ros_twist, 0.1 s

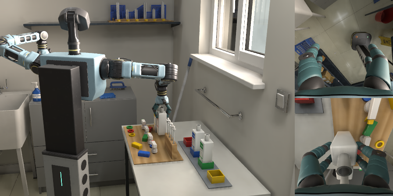R 449 -373 156, 0 0 -100, -47 88 0, 50, tips 19 -33 131, 19 33 131, -19 33 131, -19 -33 131. L 342 410 436, 0 0 -100, 0 -100 0, 112, tips 19 66 131, 19 -66 131, -19 -66 131, -19 66 131. Base. Camera -1424 -888 840, 91 30 -28, 31 -95 0

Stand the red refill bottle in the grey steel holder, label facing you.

right_twist: {linear: {x: -0.064, y: -0.167, z: 0.114}, angular: {x: 0.00, y: 0.00, z: 0.00}}
right_gripper: {position: 0.035}
right_thumb: {thumb_x: 0.000, thumb_y: 0.000, thumb_z: 0.000}
right_index: {index_x: 0.000, index_y: 0.000, index_z: 0.000}
right_middle: {middle_x: 0.000, middle_y: 0.000, middle_z: 0.000}
right_ring: {ring_x: 0.000, ring_y: 0.000, ring_z: 0.000}
left_twist: {linear: {x: 0.000, y: 0.000, z: 0.000}, angular: {x: 0.00, y: 0.00, z: 0.00}}
left_gripper: {position: 0.112}
left_thumb: {thumb_x: 0.000, thumb_y: 0.000, thumb_z: 0.000}
left_index: {index_x: 0.000, index_y: 0.000, index_z: 0.000}
left_middle: {middle_x: 0.000, middle_y: 0.000, middle_z: 0.000}
left_ring: {ring_x: 0.000, ring_y: 0.000, ring_z: 0.000}
cmd_vel: {linear: {x: 0.000, y: 0.000}, angular: {z: 0.00}}
